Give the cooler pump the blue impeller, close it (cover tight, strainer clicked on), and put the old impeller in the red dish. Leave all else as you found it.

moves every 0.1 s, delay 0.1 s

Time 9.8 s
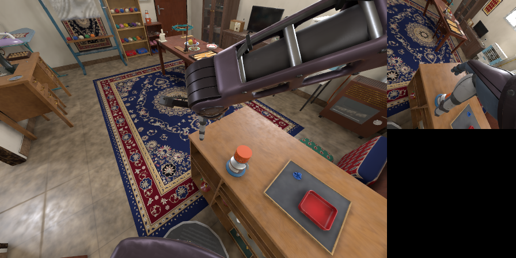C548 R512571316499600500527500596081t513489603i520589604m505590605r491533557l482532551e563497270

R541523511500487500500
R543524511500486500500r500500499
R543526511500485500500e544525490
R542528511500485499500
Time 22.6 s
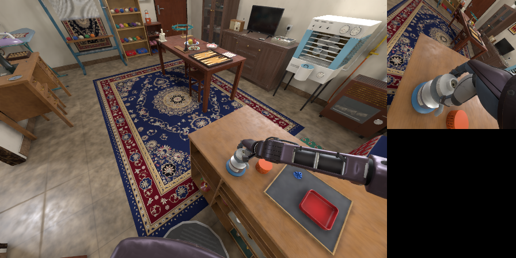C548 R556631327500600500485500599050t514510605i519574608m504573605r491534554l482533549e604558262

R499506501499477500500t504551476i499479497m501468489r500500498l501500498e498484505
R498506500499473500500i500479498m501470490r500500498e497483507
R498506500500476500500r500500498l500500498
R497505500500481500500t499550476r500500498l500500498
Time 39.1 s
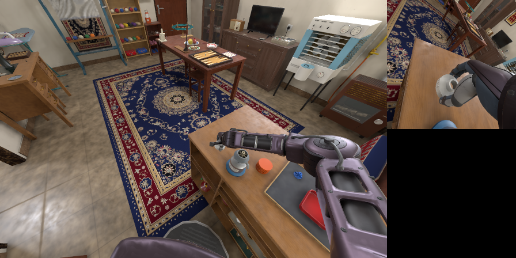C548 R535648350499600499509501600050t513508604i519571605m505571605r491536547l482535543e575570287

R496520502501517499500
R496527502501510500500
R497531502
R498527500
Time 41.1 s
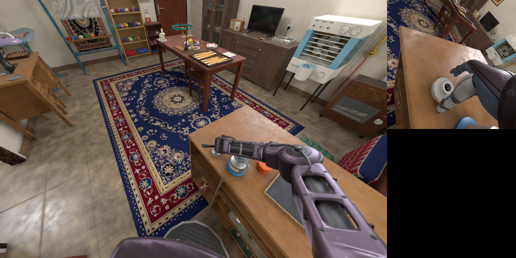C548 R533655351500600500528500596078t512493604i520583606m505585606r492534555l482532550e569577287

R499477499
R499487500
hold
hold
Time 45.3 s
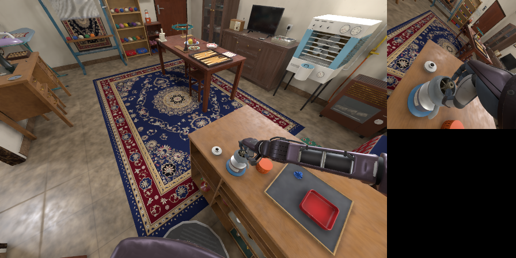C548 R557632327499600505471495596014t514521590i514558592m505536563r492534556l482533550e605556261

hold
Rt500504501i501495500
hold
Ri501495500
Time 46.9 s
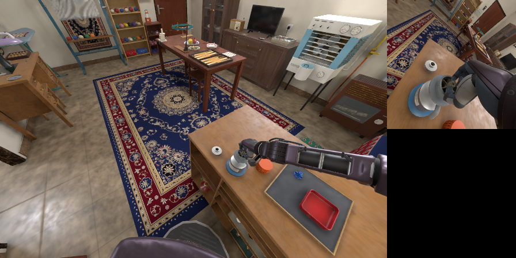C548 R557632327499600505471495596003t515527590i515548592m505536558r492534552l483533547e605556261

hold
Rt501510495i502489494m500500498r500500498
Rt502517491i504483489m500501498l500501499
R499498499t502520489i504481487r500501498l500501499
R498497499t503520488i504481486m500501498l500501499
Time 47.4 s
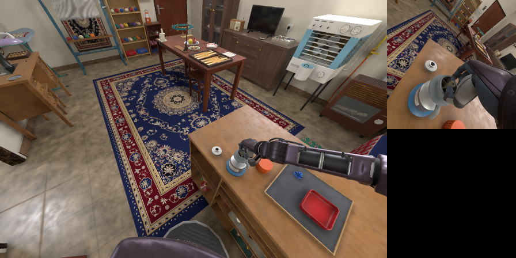C548 R557632327499600505471495596003t515527590i516548592m505537555r492534550l482534545e605556261

R499496499t503521487i504480485r500501498l500501499
R499495499l500501499
Rl500501499
R499494499
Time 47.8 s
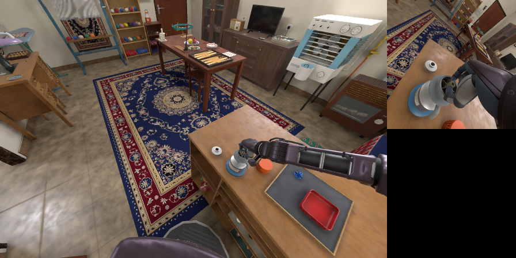C548 R557631327499600505471495596003t515527591i516548593m505538553r492535548l482535544e605555260

R499493500i504480484r499501499
R498493500
R498494499
R498494499
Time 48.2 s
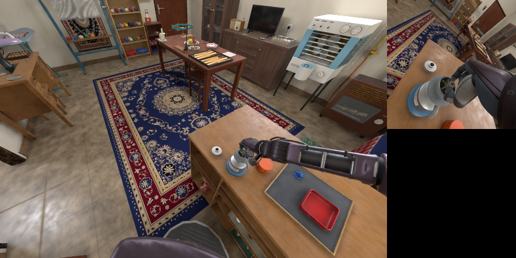C548 R557630327499600505471495596003t515527591i516548593m505538553r491536547l482535543e605554260

R498494499
R498494499
R499494499
R499494499
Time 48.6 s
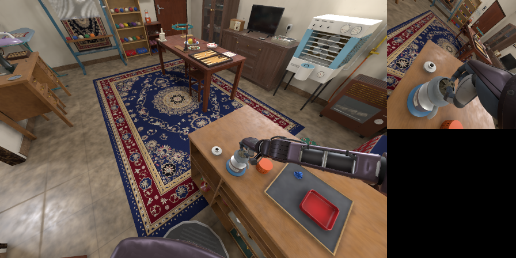C548 R557629327499600505471495596003t515527591i516548593m505538553r491536547l482535543e605554260

R499494499
R498494499e500494500
R498495499e498493502
R498496499e500495500
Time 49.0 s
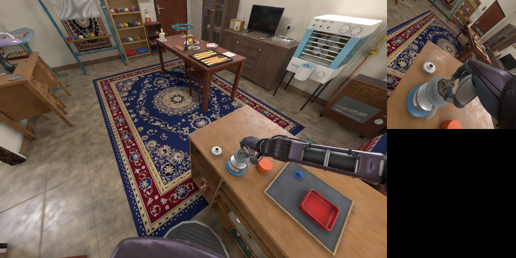C548 R557628327499600505471495596003t515527591i516548593m505538553r491536547l482535543e605552260

R499496499e501498499
R500495499
R499494499
R499492499
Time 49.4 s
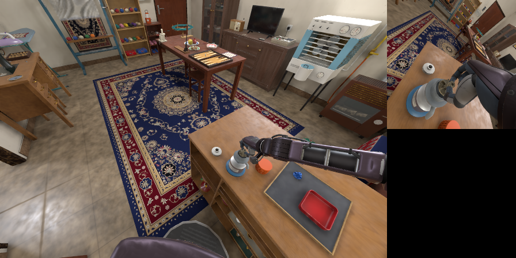C548 R557627328499600505471495596003t515527591i516548593m505538553r491536547l482535543e605552260

R499492500
hold
R498499499
hold
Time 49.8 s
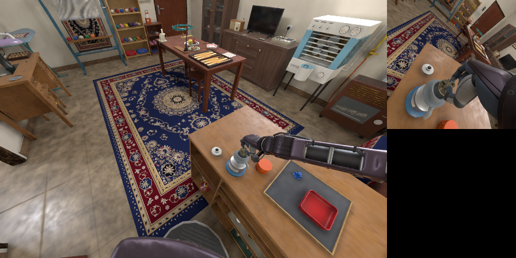C548 R557625327499600505471495596003t515527591i516548593m505538553r491536547l482535543e605551260

hold
R508497494500504500500t503519488i504482486
R519495487500508500500t502516490i503485489r500501499
R530493479500512500500t502513492i503487491
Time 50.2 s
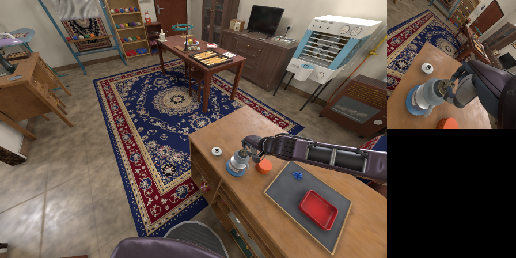C548 R561624325499600505476495597003t515527591i515548593m505538553r491536547l482535543e608551256

R537493474500515500500t501511494i502489493e517500460
R542496472500517500500t501510495i502490494e515500458
R543499472500518500500t501509495i501491494e513504456
R543503472500518499500t502508496i500491495e510506458
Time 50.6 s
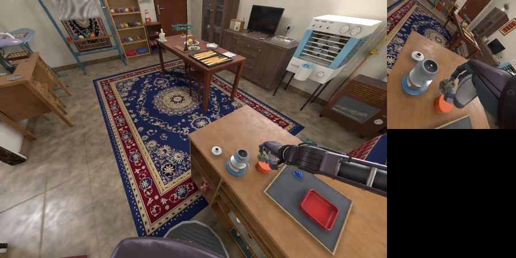C548 R577621315500600506499494600003t514527591i515548592m505538553r491536547l482535543e614550239

R543508471500518499500i502492495e508507458
R543511471500518500500t501508497e504510460
R543513471500518500500i501493496
R543514472500518500500t501507497i501493496
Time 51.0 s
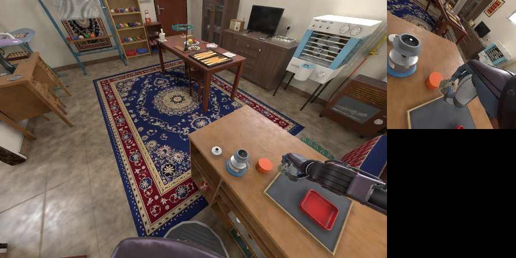C548 R595625303501600506524494597003t515527591i516548592m505538553r491536547l482535543e616554223

R543513472500518499500
R543513472499518499500
R542513473499518499500
R543514473500518500500
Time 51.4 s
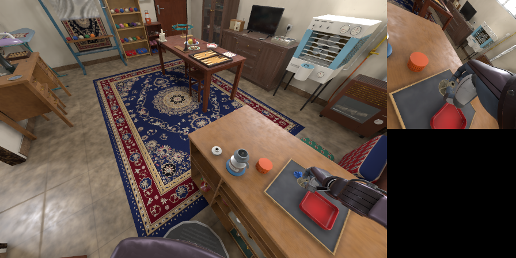C548 R613630292503600505547495588004t515526591i516547592m505538553r491536547l482535543e615556211

R542513473500518500500
R539512474500517499500
R533510478500514499500
R526508483500511499500
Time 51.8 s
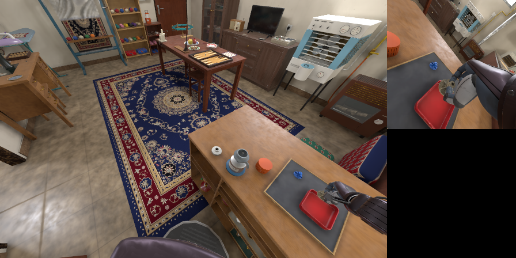C548 R629636281504600504566494575004t515526591i516547592m505538553r491536547l482535543e614557205

R520506487500509500500
R511503493
hold
hold
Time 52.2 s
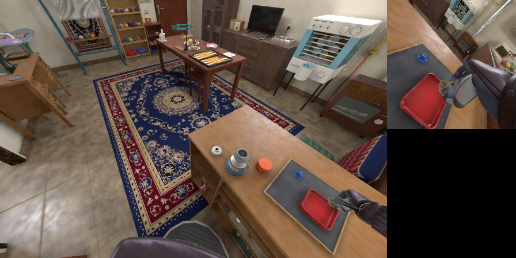C548 R635637278504600504572494569004t515526591i516547592m505538553r491536547l482535543e614557203

hold
hold
hold
R499499502
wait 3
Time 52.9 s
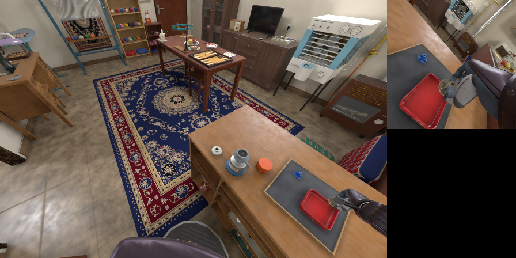C548 R635637278504600504572494569004t515526591i516547592m505538553r491536547l482535543e614557204

R499511499
R499523498
R499534498
R499539499
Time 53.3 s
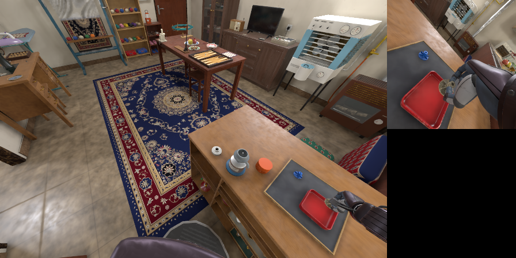C548 R635645278504600504572494569004t515526591i516547592m505538553r491536547l482535543e615559208

R499538499
R499532499
R499523499
R499516500
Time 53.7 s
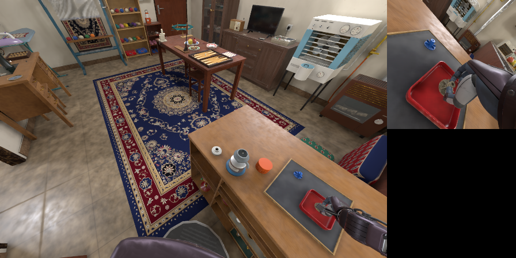C548 R635659277504600504572494569004t515526591i516547592m505538553r491536547l482535543e615564216

R498508500
hold
R499500500
hold
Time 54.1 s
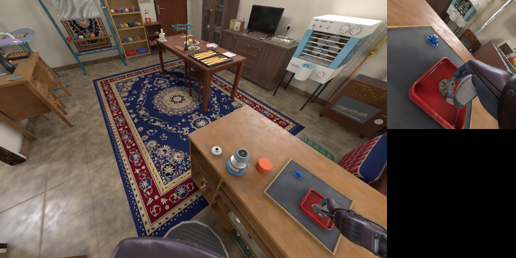C548 R634661277504600504572494569004t515526591i516548592m505538553r491536547l482535543e615566217

hold
Rt500504499i500497499
Rt500500501i500499500
R499499500t500498500i500502500
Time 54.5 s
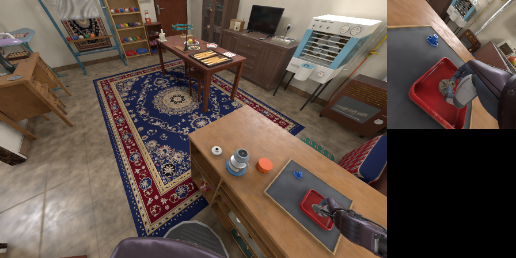C548 R634661277504600504572494569004t515526591i515548593m505538553r491536547l482535543e615566217

Rt500495500i500504499
Rt499490499i499512499m500499502r500500501l500500501
Rm500500505r500497503l500498504
Rt499497500i499507500m500500505r500499504l500499503
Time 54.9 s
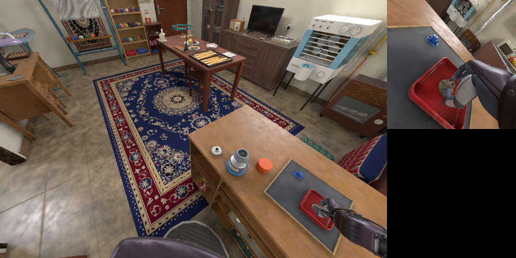C548 R634661277504600504572494569017t514518590i515558592m505537555r491536548l481535544e615566217

Rt500502500m500500505r500499506l501498505
R499499501m500500504r500499505
Rm500499504r500499504
Rr500500502l500500501
